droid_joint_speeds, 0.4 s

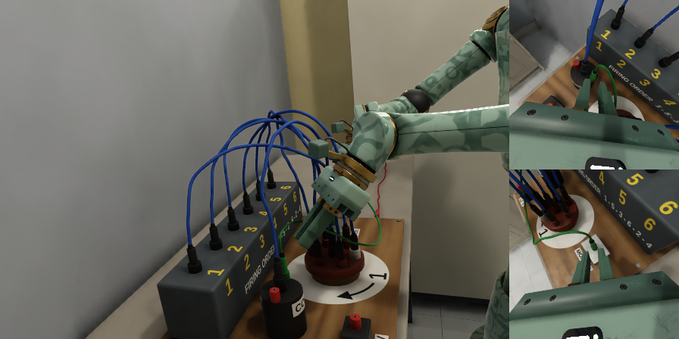R joints 57 7 -64 77 60 -63 23, 571 89 913, 43 55 -72, 79 -61 1, 15. L joints 67 52 -68 82 55 -67 73, 655 408 959, 67 21 -72, 27 -96 -2, 15. Torso joints 352. Base. Camera 622 1002 1266, 16 -95 -29, -98 -12 -14

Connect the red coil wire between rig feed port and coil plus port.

[0.18, 0.29, -0.04, 0.28, 0.53, -0.66, 0.04, 0.86, 0.27, 0.18, -0.01, 0.42, 0.66, -0.71, -0.36, 0.86, 0.000, 0.000, 0.000, 0.000]
